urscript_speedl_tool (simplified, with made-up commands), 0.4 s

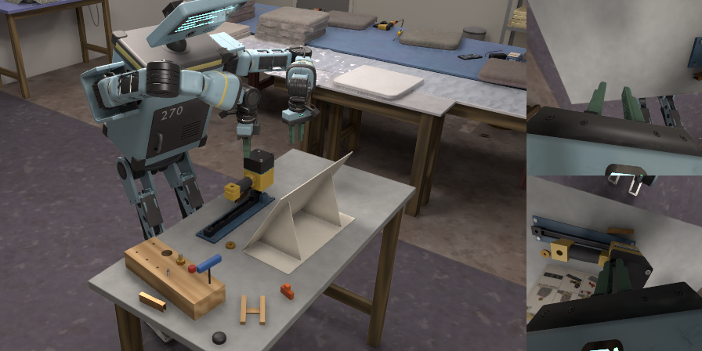R -40 843 1687, 2 100 0, 15 0 99, 8. L 143 897 1927, 0 100 0, -82 0 -58, 29. Base. Camera 1042, 1 48 88, 100 -2 0

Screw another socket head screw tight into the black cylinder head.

right: speedl(in_tool([0.001, 0.001, 0.000, 0.00, -0.01, 1.99]), a=5)
right: rq_move(255)
left: speedl(in_tool([0.000, 0.000, 0.000, 0.00, 0.00, 0.00]), a=5)
left: rq_move(187)
set_base([0.000, 0.000, 0.000])
